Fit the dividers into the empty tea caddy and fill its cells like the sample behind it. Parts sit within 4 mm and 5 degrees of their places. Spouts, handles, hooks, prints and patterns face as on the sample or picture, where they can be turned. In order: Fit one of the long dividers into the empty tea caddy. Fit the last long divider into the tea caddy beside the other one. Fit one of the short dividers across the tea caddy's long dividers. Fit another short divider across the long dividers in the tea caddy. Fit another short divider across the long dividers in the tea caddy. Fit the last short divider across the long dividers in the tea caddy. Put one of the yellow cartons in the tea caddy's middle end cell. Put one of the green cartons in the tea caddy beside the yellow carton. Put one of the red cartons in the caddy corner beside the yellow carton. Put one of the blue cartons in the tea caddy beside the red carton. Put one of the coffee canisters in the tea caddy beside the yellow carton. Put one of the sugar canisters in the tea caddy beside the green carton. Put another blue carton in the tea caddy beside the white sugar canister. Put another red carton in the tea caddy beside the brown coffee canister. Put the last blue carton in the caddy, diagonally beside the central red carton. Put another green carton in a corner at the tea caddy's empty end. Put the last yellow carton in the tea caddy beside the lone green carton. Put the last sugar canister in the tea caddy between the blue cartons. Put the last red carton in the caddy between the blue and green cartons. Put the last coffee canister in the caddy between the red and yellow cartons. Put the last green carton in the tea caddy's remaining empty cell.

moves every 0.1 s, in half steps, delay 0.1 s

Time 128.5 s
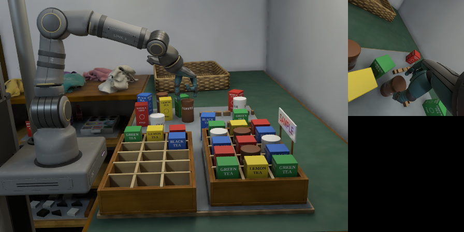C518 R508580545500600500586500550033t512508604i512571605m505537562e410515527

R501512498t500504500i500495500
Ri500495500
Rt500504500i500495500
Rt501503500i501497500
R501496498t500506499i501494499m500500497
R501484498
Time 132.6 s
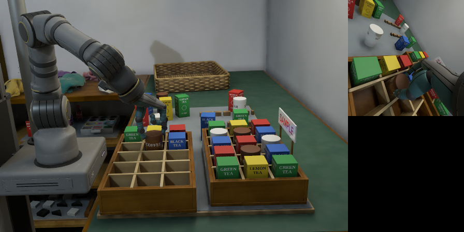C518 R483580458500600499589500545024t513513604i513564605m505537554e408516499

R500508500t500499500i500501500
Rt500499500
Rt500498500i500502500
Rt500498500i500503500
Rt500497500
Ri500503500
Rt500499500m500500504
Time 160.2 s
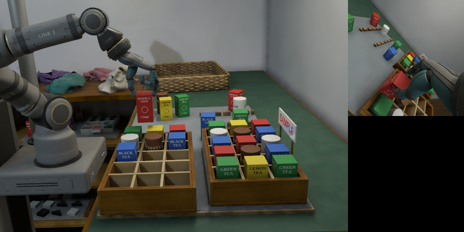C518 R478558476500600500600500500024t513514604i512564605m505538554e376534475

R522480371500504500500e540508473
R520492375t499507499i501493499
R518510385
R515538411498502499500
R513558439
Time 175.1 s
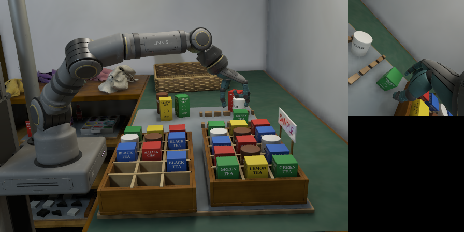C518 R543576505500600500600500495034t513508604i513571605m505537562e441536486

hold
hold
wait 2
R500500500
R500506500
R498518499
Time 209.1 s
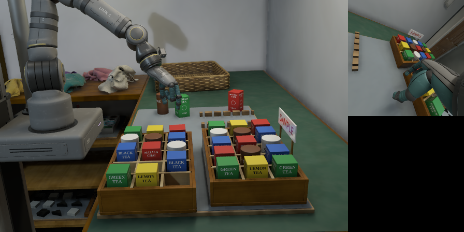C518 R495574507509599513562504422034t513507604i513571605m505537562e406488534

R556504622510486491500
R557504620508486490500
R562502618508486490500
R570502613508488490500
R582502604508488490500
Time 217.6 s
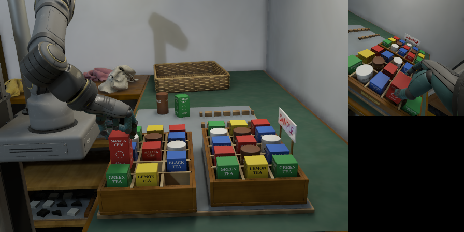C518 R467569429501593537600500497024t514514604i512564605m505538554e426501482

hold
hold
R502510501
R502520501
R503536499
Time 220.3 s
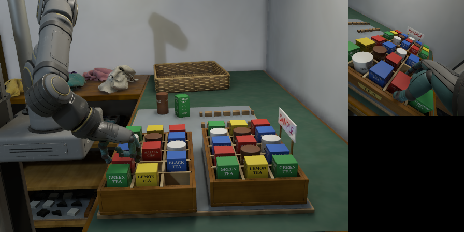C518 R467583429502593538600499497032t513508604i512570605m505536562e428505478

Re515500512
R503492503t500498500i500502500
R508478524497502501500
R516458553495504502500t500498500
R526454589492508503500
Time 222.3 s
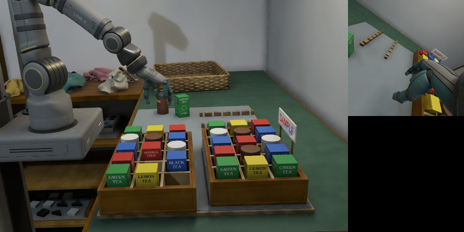C518 R485574513500599515595504470035t513506604i512572605m505536562e393486522

R504506645491512501500
R502506646491514501500
R498508645491514501500
R495508646491512501500
R493510641492512503500
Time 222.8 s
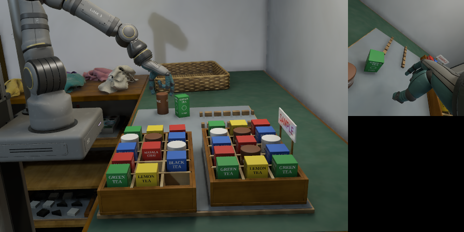C518 R487574544501600506592502461035t513506604i512572605m505536562e393490538

R492512634492510503500e512534569
R492516604495508502500e513530556
R494518573496506500500e510524540
R496514537e505516526
hold
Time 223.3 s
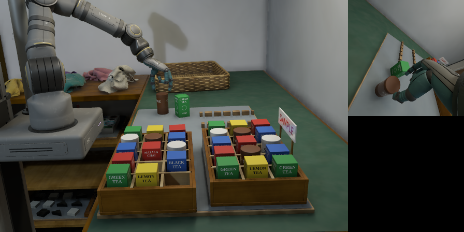C518 R486577569500600500589500453035t513506604i512572605m505536562e395497553

hold
hold
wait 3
R501498496
hold
hold
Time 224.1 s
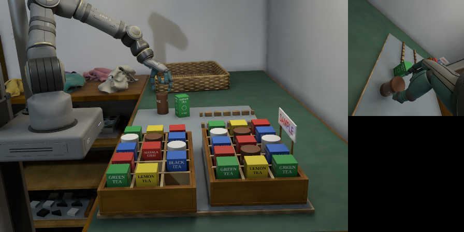C518 R486578571500600500588500453035t513506604i512572605m505536562e395498554

hold
R501510496
R501522496t500503500i500497500
R502532494t500505500i500495500
R502532494t500505500
R501524496t500505500i500495500
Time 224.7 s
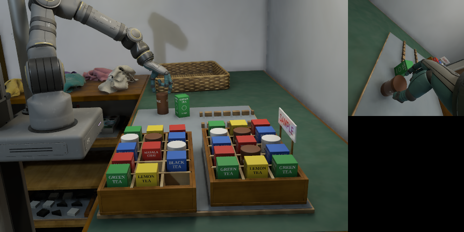C518 R486581571500600500588500453032t513508604i512570605m505536562e396499556

Rt500504500i500495500
Rt500504500i500495500
Rt500501500i501498500
Rt500505499i501495499m500500499
Rt500506499i501494499m500500497
Rt501507499i501493499
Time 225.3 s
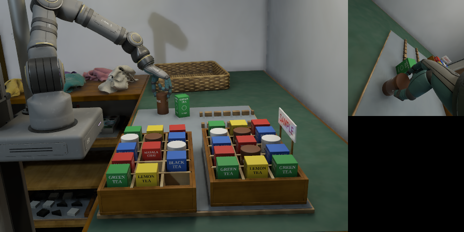C518 R486584570500600500588500453026t513512604i513565605m505536562e396500557

Rm500500497
R500500500m500500497
Ri500493499
Rm500500497
hold
hold
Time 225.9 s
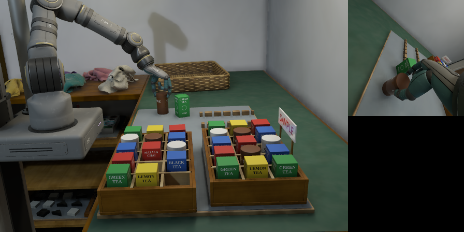C518 R486584571500600500588500453025t513513604i512565605m506537556e396500557

R501486496m500501498
R502472494
R508454479500496500500
R516446457500490500500
R529448425500482500500
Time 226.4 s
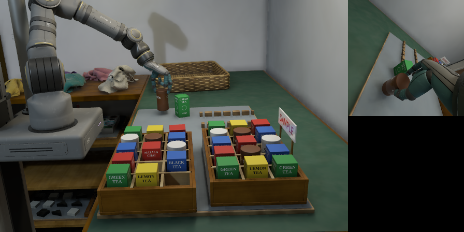C518 R486579569500600500589500454025t513513604i512565605m506538554e396498555

R539458399500474500500
R545468382500470500500
R545476376500470500500
R542480373500470500500
R540482372500468500500
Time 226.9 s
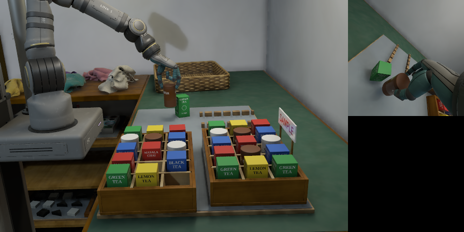C518 R494571547500600500596500472025t513513604i512565605m506538554e399489538

R533482369500468500500
R527482367500468500500
R520478364498468499500
R514478362498468499500
R508476362498466499500
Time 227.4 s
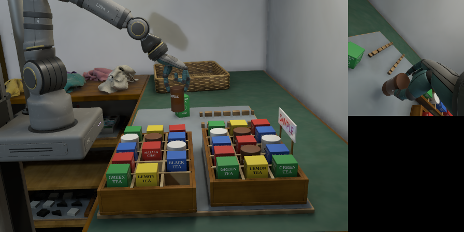C518 R500567519500600501600500496025t513513604i512565605m506538554e403485521

R502478361498466499500t499507500
R501476363498466499500
R498478364498466499500
R496478366500466500500
R491480366500466500500
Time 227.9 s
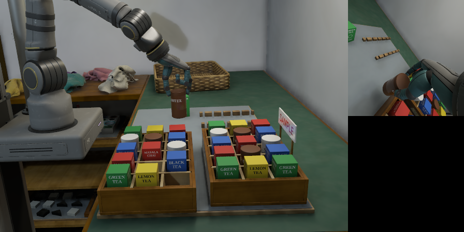C518 R500563493499600500598501518025t512513605i512565605m506538554e408486513

R485480366500466500500
R478482367498466499500
R471484369498466499500
R463486372498468499500e529530423
R458488375500468500500
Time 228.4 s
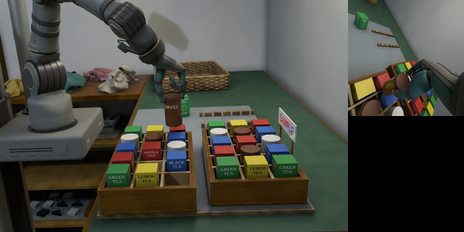C518 R495558462500600500589500545025t512513605i512565605m506538554e418489500

R454492375500468500500
R453500377500470500500
R454514384500472500500
R464536405500476500500
R473556430500482500500
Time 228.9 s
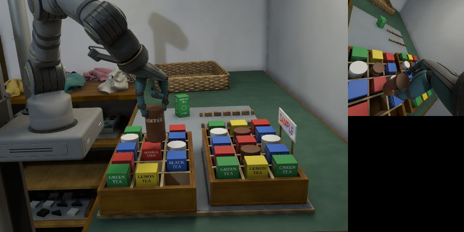C518 R485558436500600500577500564025t512513605i512565605m506538554e423499482

R485560460
R494550483
R500530496
Rt501507499
hold
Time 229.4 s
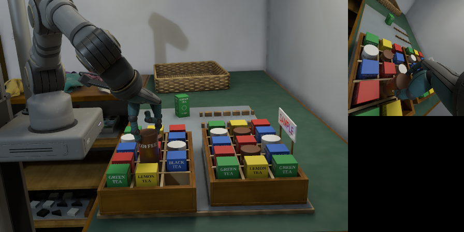C518 R482569429500600500573500568025t512513605i512565605m506538554e425507474

hold
hold
hold
R499498502
hold
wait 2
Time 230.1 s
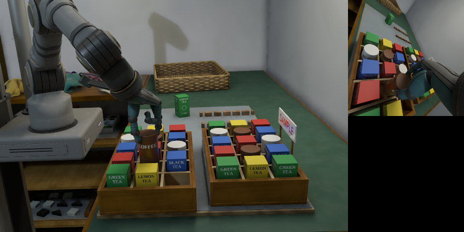C518 R482569429500600500573500568025t513513605i512565605m506538554e425507474

R502508501
R501520503499500502500
R501536503
R502546501499500504500
R502552501
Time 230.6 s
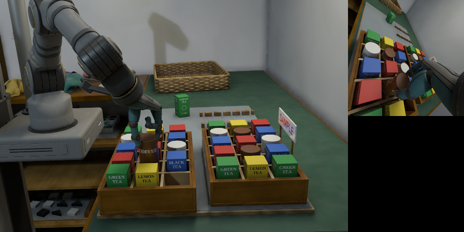C518 R482572429499600500573500568025t513513605i512565605m506538554e425507474

R502550501499500504500
R502540501
R502530501t501505500i501495500
Rt500502500i500498500
Rt500499500i500501500
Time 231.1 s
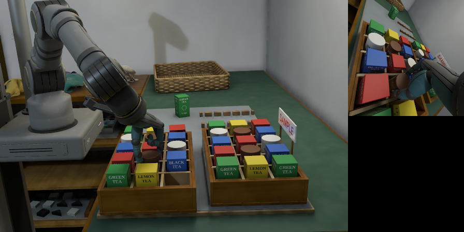C518 R482582429497600499573502568026t513513605i512565605m506538554e427510472

Rt500499500i500501500
Rt500498500i500502500
Rt500498500i500503500
Rt500495500i500505500m500500501
Rm500499504
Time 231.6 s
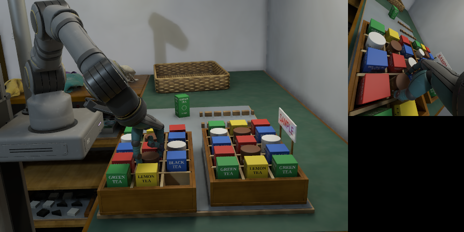C518 R482582429497600499573502568030t513510605i512568605m506538554e427510472

Rt500497500i500503500m500499506
Rm500499506
Rm500500505
hold
hold
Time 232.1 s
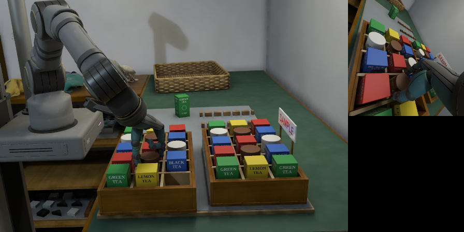C518 R482582429497600499573502568034t512507605i512571605m506536561e427510472

R502486501
R502470505
R503450520500502500500t500501500
R506438541500504500500
R511444573500508500500
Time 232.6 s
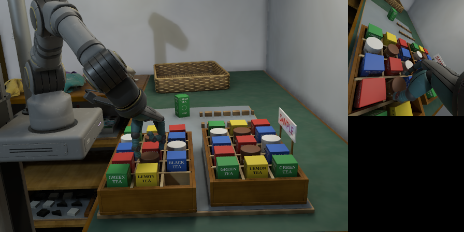C518 R482577431497600499573502568034t512507605i512571605m506537562e426508473

R516460603500510500500
R519480623500512500500
R518494631500512500500
R519502634500512500500
R519504634503512499500
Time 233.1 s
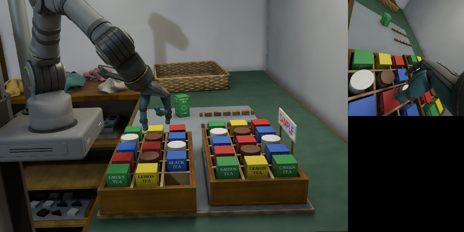C518 R486570454498600499579503562034t513507605i512571605m506537562e421495488

R520506632503512499500
R518506631501512498500
R518506631500512500500
R520506632500512500500
R520506632500512500500
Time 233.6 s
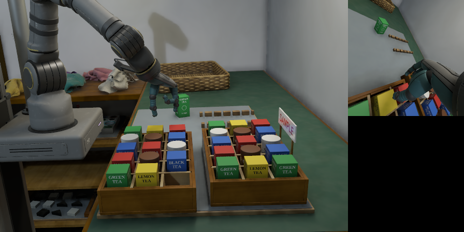C518 R491572482498600499584502554034t513507605i512571605m506537562e415488503

R520506632501512498500
R518504631501512498500
R518504631501512498500
R518506631502512501500
R520506632502512501500
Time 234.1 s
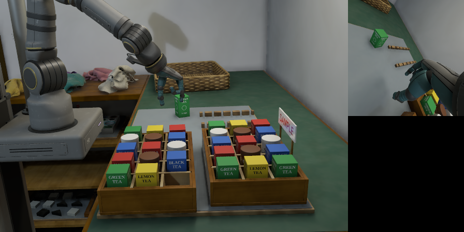C518 R495573511499600499589501546034t513507605i512571605m506537562e410486513

R520506632501512498500
R520506632501512498500
R520506632501512498500
R521504630501512498500
R520506627503512499500
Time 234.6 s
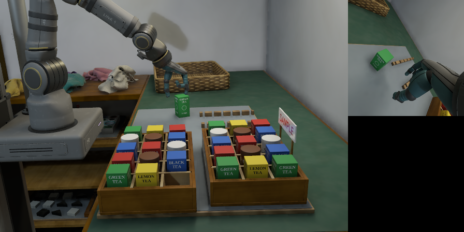C518 R500575539499600499592502538034t513507605i512571605m506537562e411486516

R519508619503512499500
R514512591
R511514562501506498500
R506510530501504498500
hold
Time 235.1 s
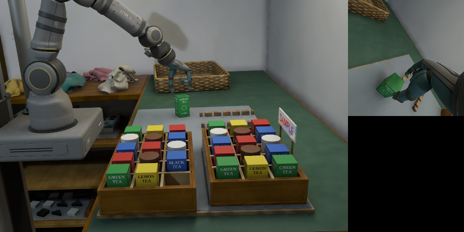C518 R503577560499600500595501532034t513507605i512571605m506537562e420488520

hold
R501500498
hold
R501502498
R500512496
R498522495t500502500i500497500
R500530496t500504500i500495500
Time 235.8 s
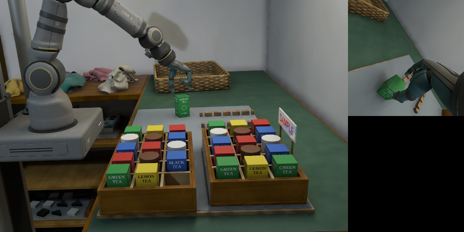C518 R504578561500600500595500532034t513507605i512571605m506537562e421488520

R501532496i500495500
R501524498500498500500t500504500i500495500
Rt500504500i500495500
Rt500504500i500495500
Rt500504500i501500500
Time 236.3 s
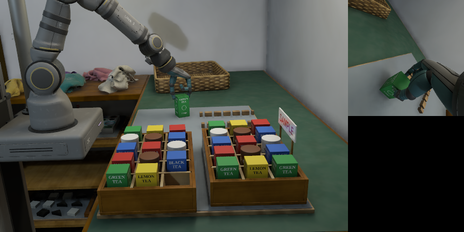C518 R503583561500600500595500532026t513512605i512565605m506537562e423489521

Rt500503500i501497500
Rt500506499i501493499m500500497
Rt500505499
R501500496t500507499i500491499
Rm500500497
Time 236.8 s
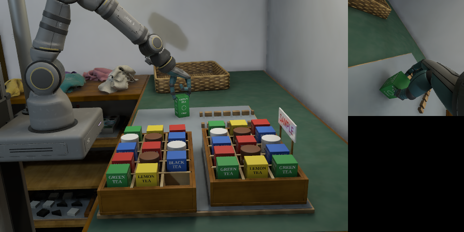C518 R503583561500600500595500532024t513513605i513564605m506537560e423489521

Rt501507499
Ri501493499m500500497
hold
Rm500500498
hold
R501492498
R501478498
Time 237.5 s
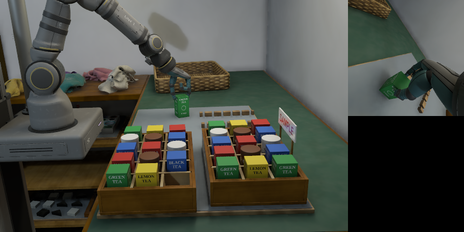C518 R503583560500600500595500532024t513513604i513563605m506537555e423489521

R501462487m500501499
R500448468500502500500
R498444439500504500500
R497448407500508500500
R495456385500508500500
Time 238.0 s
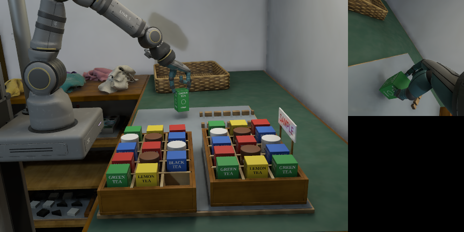C518 R503577557500600500595500532025t513513604i513563605m506538554e418487518

R496464372500508500500
R495468367500508500500
R497472368500508500500
R495474367500510500500
R497474368500510500500
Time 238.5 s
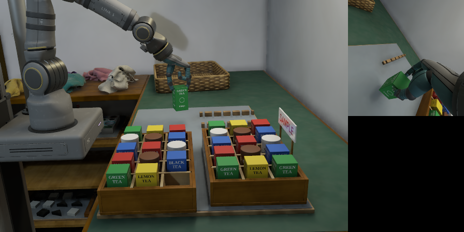C518 R502568529500600500597500525025t513513604i513563605m506538554e407486517

R496474366500510500500
R496476366500508500500
R496478366499508502500
R498478366499510502500
R498478366499510502500
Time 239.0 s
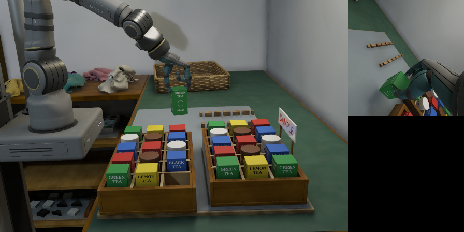C518 R500562501500600500598500519025t513513604i513563605m506538554e406485515

R495478367500510500500
R495478367498510499500
R495480367498510499500
R496482366500510500500
R496484366500510500500
